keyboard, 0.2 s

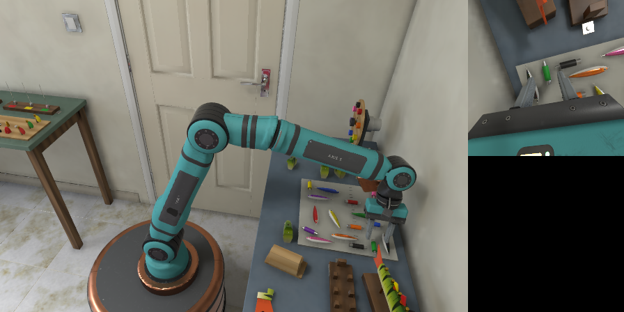R 456 818 646, -6 97 -24, -97 0 23, 44. Base. Camera 875, 0 61 79, 100 0 0

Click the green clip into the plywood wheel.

> d1 f1 w1
